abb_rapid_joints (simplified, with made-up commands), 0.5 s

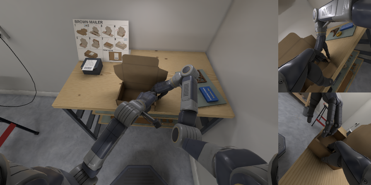R joints -6 39 20 64 31 -106 -90, 524 -116 879, -1 10 -99, 1 99 10, 7, tips 16 50 124, 21 73 126, 5 72 125, -13 70 121, -27 73 109. L joints -14 10 -26 112 -4 -68 9, 432 -59 940, 23 -14 -96, -81 51 -27, 75, tips 15 -2 124, 21 -91 126, 4 -91 125, -12 -92 122, -27 -93 108. Torso joints 619. Base. Head 0 52. Camera 108 0 1473, 62 0 -79, 0 -100 0
T_ROB_R: MoveAbsJ [-6.1,39.5,19.9,64.1,31.1,-106.5,-90.4], v10, fine, tool0;
T_ROB_R: g_MoveTo 7.4;
T_ROB_R: Set_thumb [15.5,50.1,123.8];
T_ROB_R: Set_index [20.9,73.4,125.6];
T_ROB_R: Set_middle [4.5,71.6,125.1];
T_ROB_R: Set_ring [-12.9,70.1,121.0];
T_ROB_R: Set_little [-27.5,72.6,109.4];
T_ROB_L: MoveAbsJ [-14.4,9.7,-25.8,111.6,-4.0,-68.0,9.4], v10, fine, tool0;
T_ROB_L: g_MoveTo 74.7;
T_ROB_L: Set_thumb [14.8,-1.5,124.5];
T_ROB_L: Set_index [21.1,-91.0,126.0];
T_ROB_L: Set_middle [4.4,-91.4,125.0];
T_ROB_L: Set_ring [-12.4,-92.3,121.7];
T_ROB_L: Set_little [-27.4,-93.4,107.7];
Set_torso [618.8];
Set_base [0.0,0.0,0.0];
Set_head [0.0,51.9];

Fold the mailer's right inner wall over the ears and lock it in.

T_ROB_R: MoveAbsJ [-5.9,40.0,19.8,62.9,30.9,-106.1,-90.7], v80, fine, tool0;
T_ROB_R: g_MoveTo 4.8;
T_ROB_R: Set_thumb [15.4,51.8,123.2];
T_ROB_R: Set_index [20.8,71.9,125.5];
T_ROB_R: Set_middle [4.5,71.4,125.0];
T_ROB_R: Set_ring [-12.9,70.1,120.9];
T_ROB_R: Set_little [-27.5,72.8,109.4];
T_ROB_L: MoveAbsJ [-14.3,10.2,-25.6,110.8,-3.5,-67.8,9.2], v80, fine, tool0;
T_ROB_L: g_MoveTo 74.8;
T_ROB_L: Set_thumb [15.0,-1.9,124.4];
T_ROB_L: Set_index [21.2,-91.7,125.9];
T_ROB_L: Set_middle [4.4,-91.2,124.8];
T_ROB_L: Set_little [-27.3,-93.3,107.8];
Set_base [39.6,-9.0,0.0];
